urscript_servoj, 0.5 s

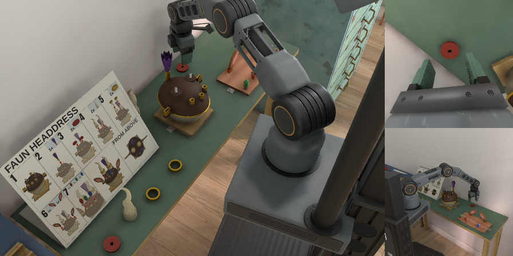R joints 37 68 58 0 54 -86, 534 -362 67, 0 0 -100, -75 67 0, 62. Torso joints 517. Base. Camera 32 754 1152, 24 -58 -78, -92 -38 0
servoj([0.6525, 1.1897, 1.0130, -0.0006, 0.9376, -1.4939])
rq_move(86)
set_torso([0.517])
set_base([0.000, 0.000, 0.0000])

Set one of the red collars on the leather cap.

servoj([0.6503, 1.2321, 0.9909, -0.0012, 0.9154, -1.4916])
set_base([0.000, 0.000, -0.0001])
